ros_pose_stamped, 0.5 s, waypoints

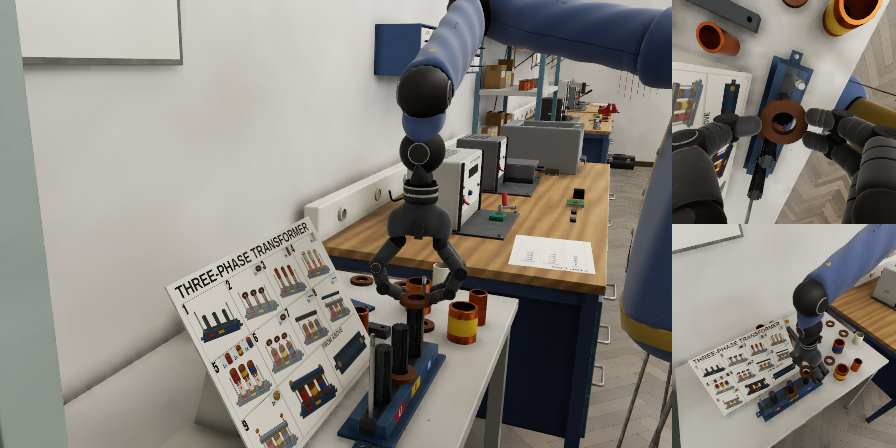R 520 -1 147, -1 0 -100, -90 -44 1, 48, tips 0 -37 161, 15 33 160, -15 33 160. Base. Camera 64 910 551, 55 -79 -26, -82 -57 1
pose: {position: {x: 0.5199, y: -0.0010, z: 0.1466}, orientation: {x: 0.847, y: -0.531, z: -0.003, w: 0.003}}
gripper: {position: 0.0475}
thumb: {thumb_x: 0.0000, thumb_y: -0.0371, thumb_z: 0.1612}
index: {index_x: 0.0152, index_y: 0.0326, index_z: 0.1601}
middle: {middle_x: -0.0152, middle_y: 0.0331, middle_z: 0.1603}
base: {forward: 0.0000, left: 0.0000, turn_left: 0.000}

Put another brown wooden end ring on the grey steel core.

pose: {position: {x: 0.5189, y: -0.0016, z: 0.1417}, orientation: {x: 0.848, y: -0.531, z: -0.002, w: 0.000}}
gripper: {position: 0.0324}
thumb: {thumb_x: 0.0000, thumb_y: -0.0321, thumb_z: 0.1601}
index: {index_x: 0.0152, index_y: 0.0277, index_z: 0.1582}
middle: {middle_x: -0.0152, middle_y: 0.0282, middle_z: 0.1584}
